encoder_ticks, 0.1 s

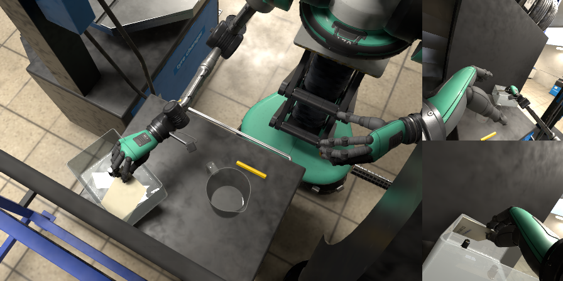R joints 26 24 -6 90 -27 -31 56, 692 -370 872, 71 -19 -68, 62 -27 73, 0, tips 17 41 125, 27 50 124, 4 53 124, -12 46 120, -27 51 109. L joints 16 36 3 143 -109 53 -131, 418 67 1097, 8 -92 -39, -93 7 -36, 96, tips 15 12 123, 21 -106 124, 4 -106 125, -13 -107 122, -28 -104 102. Torso joints 209. Camera 830 8 1826, -33 -21 -92, -48 88 -3
2338,2326,1978,3076,1737,1694,2682,0,17,41,125,27,50,124,4,53,124,-12,46,120,-27,51,109,2234,2454,2080,3675,802,2653,561,96,15,12,123,21,-106,124,4,-106,125,-13,-107,122,-28,-104,102,209

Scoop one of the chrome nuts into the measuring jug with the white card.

2339,2325,1974,3083,1739,1677,2675,0,18,66,114,20,37,117,5,44,119,-12,46,120,-27,51,109,2234,2454,2080,3675,802,2653,561,96,15,12,123,21,-106,124,4,-106,125,-13,-107,122,-28,-104,102,209
